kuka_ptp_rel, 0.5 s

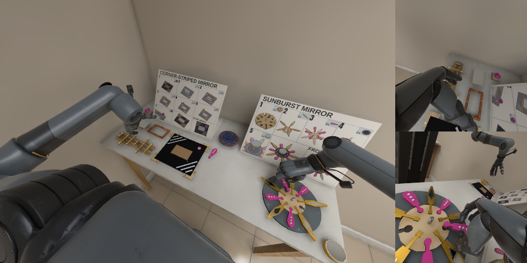R joints 63 53 -75 84 125 -70 -86, 514 -138 28, -10 4 -99, -43 90 8, 7, tips 17 29 108, 25 60 109, 6 45 63, -14 43 57. L joints -41 63 40 127 -135 88 -28, 375 509 164, 70 7 -71, 53 -72 45, 96, tips 17 13 122, 29 -106 123, 6 -107 125, -18 -107 121. Torso joints 638. Base. Camera 117 43 611, 57 36 -74, 54 -84 0

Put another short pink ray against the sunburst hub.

R: PTP_REL {A1 0.12, A2 -0.33, A3 -0.59, A4 0.08, A5 -1.01, A6 0.96, A7 1.51}
R: GRIP(0.0)
L: PTP_REL {A1 0.08, A2 0.06, A3 -0.08, A4 -0.06, A5 0.00, A6 0.02, A7 0.02}
